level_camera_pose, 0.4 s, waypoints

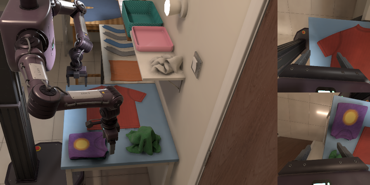R -44 1025 877, 0 100 0, -38 0 92, 90. L -269 1100 1385, 0 100 0, 99 0 13, 90. Base. Camera 1203, 6 63 77, 100 -9 0
R489756469500600500462500592090 L433775596500600500599500513090 B500500500

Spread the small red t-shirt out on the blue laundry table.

R482761486500600500436500577079 L432777596500600500599500513079
